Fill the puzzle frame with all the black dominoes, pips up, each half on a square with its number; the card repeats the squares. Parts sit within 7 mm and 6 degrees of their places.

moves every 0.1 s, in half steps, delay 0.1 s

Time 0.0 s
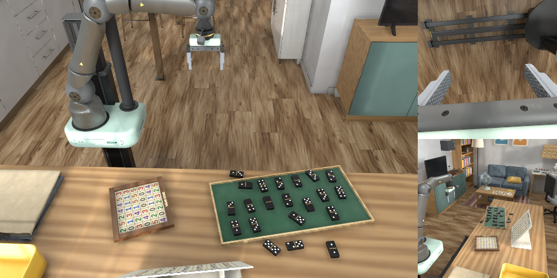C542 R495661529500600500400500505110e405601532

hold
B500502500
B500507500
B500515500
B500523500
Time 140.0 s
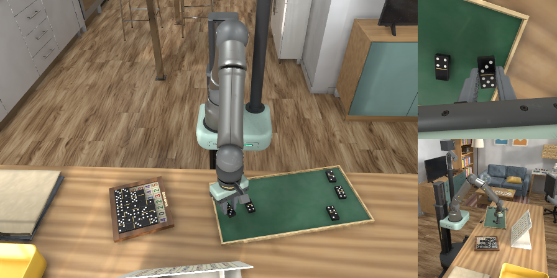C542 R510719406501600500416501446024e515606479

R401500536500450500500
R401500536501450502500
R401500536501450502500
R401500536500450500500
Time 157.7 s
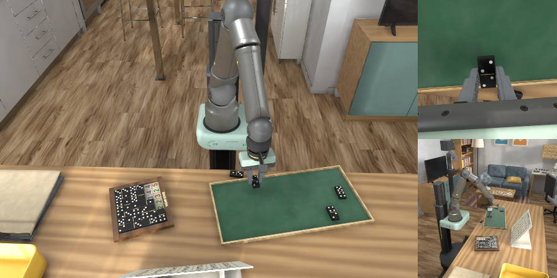C542 R533718434500600500401500483024e521597498

R396500479500494500500
R396500479499496503500
R397500480499496503500
R395500481500494500500
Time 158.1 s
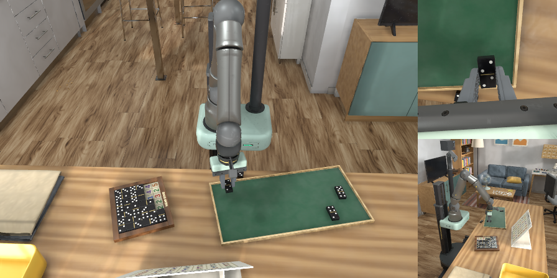C542 R510718429500600500402500479024e515598496

R394500480500494500500
R396500479500496500500
R396500479500496500500
R394500480498494501500
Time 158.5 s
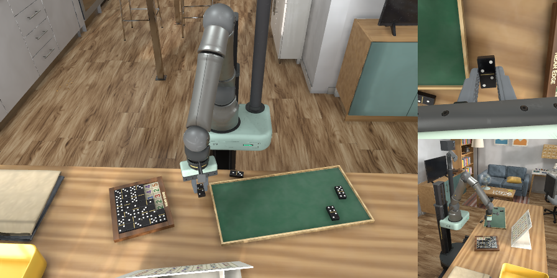C542 R487718425501600500403501475024e507600491

R397500480499494503500e470518469
R399502479e469522467
R407508481500498500500e464524468
R426514486500496500500
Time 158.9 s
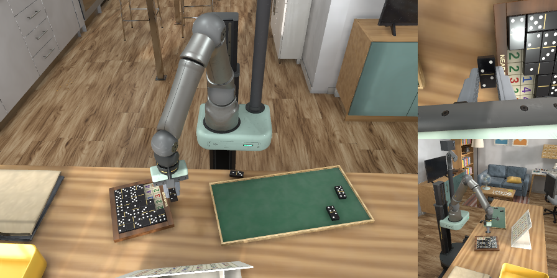C542 R461719420500600500404500472024e497605482

R450518490
R474512495
hold
hold
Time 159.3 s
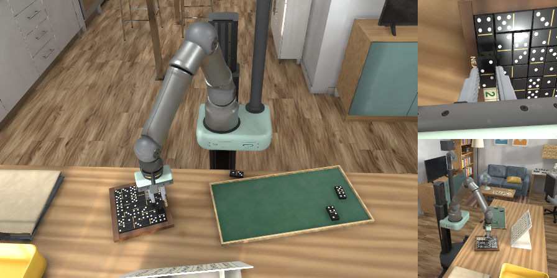C542 R454722419500600500404500470024e494608479

hold
R500510500
R500518500
R499514498
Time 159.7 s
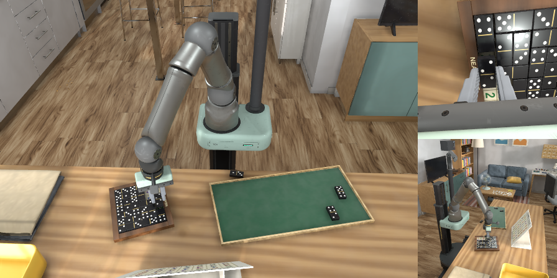C542 R454724419500600500404500471024e493608478

R499506498
R498506497
R500506496
hold
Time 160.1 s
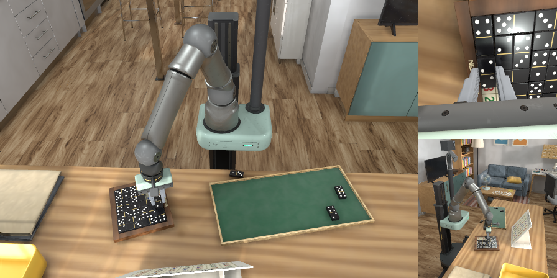C542 R454725418500600500404500471024e493609477

hold
hold
R500500500500500500540
R500500500500500500540
R500500500500500500540
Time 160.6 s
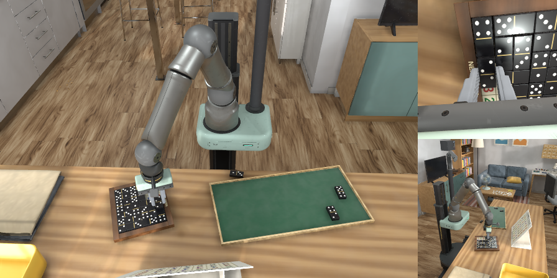C542 R454725418500600500404500471038e493609476

R500500500500500500514
hold
hold
R503490501
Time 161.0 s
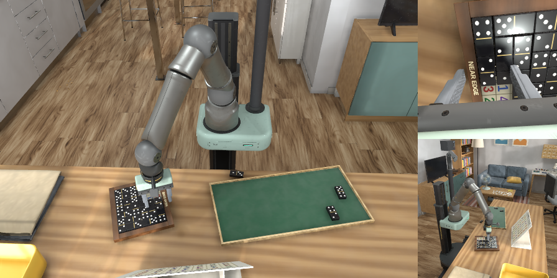C542 R454725418500600500404500471067e493609476

R507474503
R524468513500502500500
R555474530500506500500
R580486543500512500500
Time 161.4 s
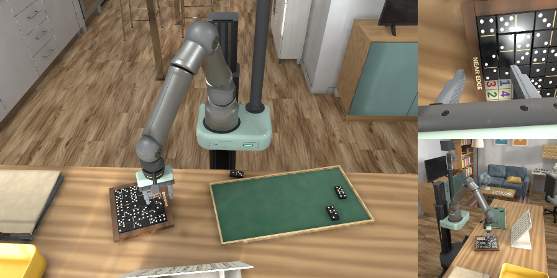C542 R458720420500600500404500472067e497605482

R591494550500518500500
R595498550500520500500
R598500551500522500500
R596500552500524500500
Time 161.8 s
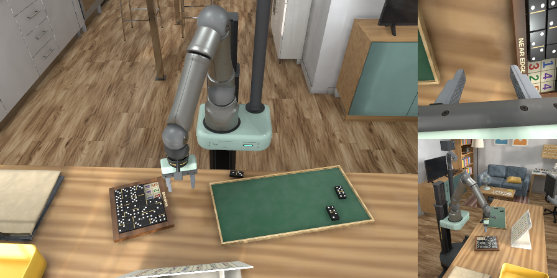C542 R476719430499600500401499483067e504600491

R596500552501524497500
R596500552501524497500
R596500552502524499500
R595502550500522500500
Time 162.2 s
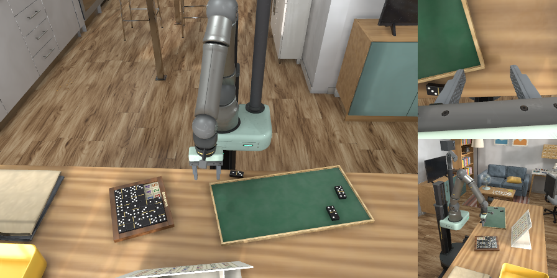C542 R498719441500600500400500502067e511595503

R593504549500520500500
R580508543502516499500
R556516531502510499500
R535516519501506497500
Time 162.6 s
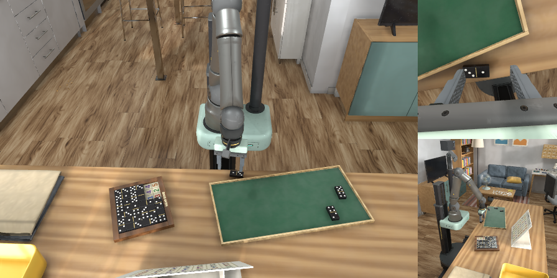C542 R518720451499600500401499517067e514593511

hold
R503500501500500500500
hold
hold
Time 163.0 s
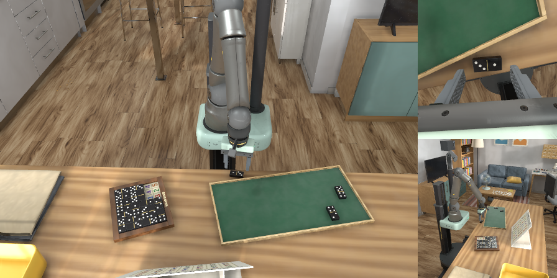C542 R522722454500600500402500519067e515593511

R500520500
R500540500
R499540498
R497530499
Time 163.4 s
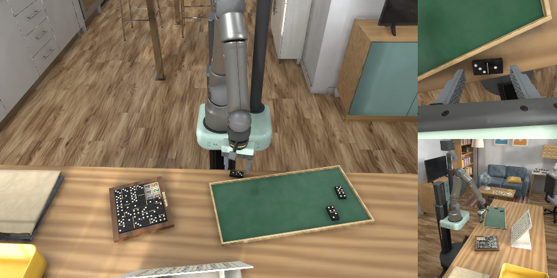C542 R523726454500600500402500519067e516594507

R500516500
hold
hold
hold
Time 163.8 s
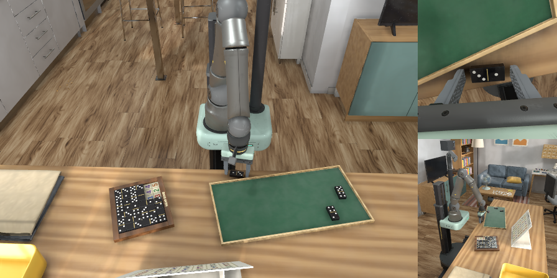C542 R522730454500600500402500519067e517596503

R500500500500500500475
hold
hold
hold
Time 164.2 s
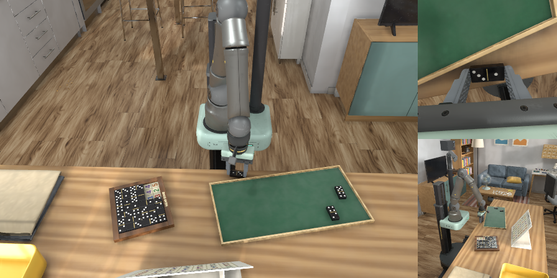C542 R522730454500600500402500519050e517596503

R500496500
R500482500
R495464499
R473454490500496500500
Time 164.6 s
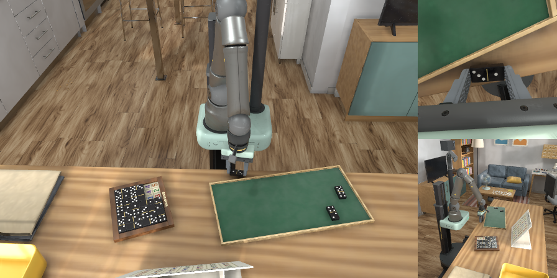C542 R522726454500600500402500519050e516594507

R451452481500492500500
R428466473500488500500
R412484466500484500500
R406496463501482502500
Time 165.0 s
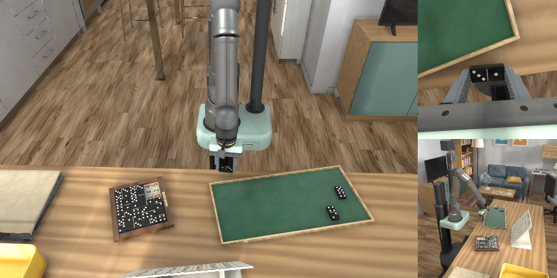C542 R510719449500600500401501512050e512593511

R404500464501482502500
R405502466500480500500
R407502465498480501500
R407500465498480501500
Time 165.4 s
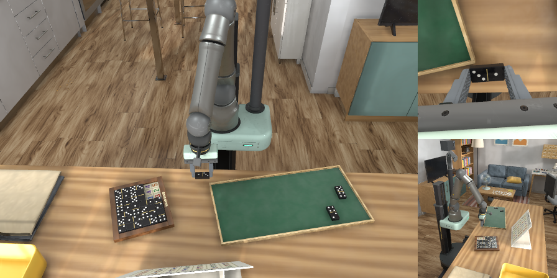C542 R488719441501600500400501497050e509595503

R406500463500480500500
R404500464501480502500
R407500465499480503500
R409504466498482501500
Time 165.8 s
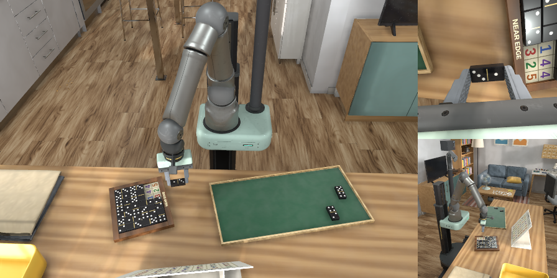C542 R467719434500600500402500481050e502599493

R415508467500486500500
R433512475500490500500
R455516483498494501500e481520469
R476510491498496501500
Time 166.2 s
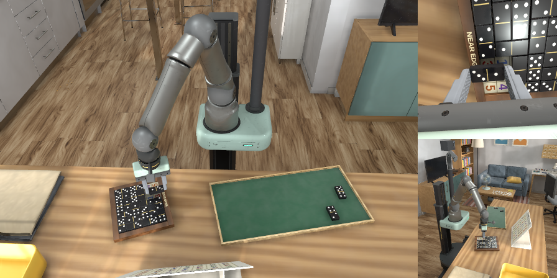C542 R449721427501600500404500471050e493606483

hold
hold
hold
R500510500
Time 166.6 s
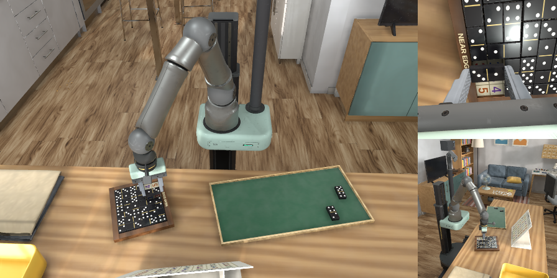C542 R449722427500600500404500470050e492606482

R499518503
R498516501
R497508499
R498506497
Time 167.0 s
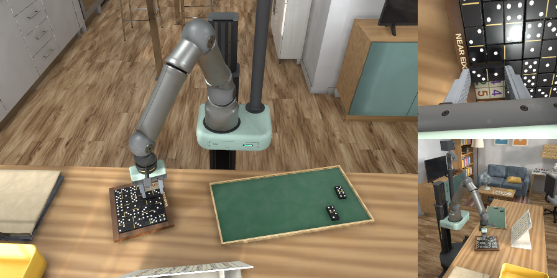C542 R448724427500600500404500470050e492607481

R500504496
R501502497
hold
hold
R500500500500500500510
